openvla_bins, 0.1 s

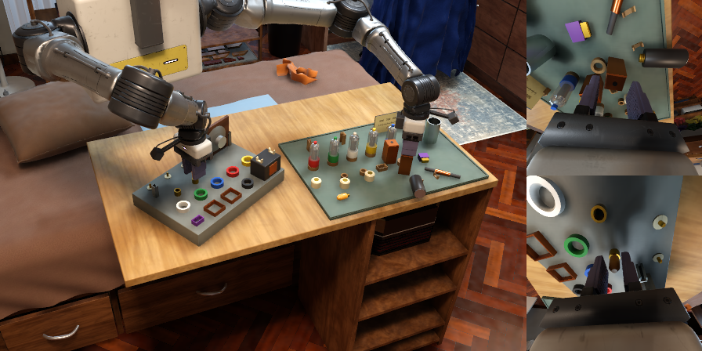R -180 -13 1559, -1 79 62, -71 -44 55, 24. L 403 -83 1638, -1 78 62, -24 60 -76, 44. Base. Camera 1829, 1 -78 -62

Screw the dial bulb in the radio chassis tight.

128 128 128 128 128 128 56 128 128 128 128 128 128 119 128 128 128
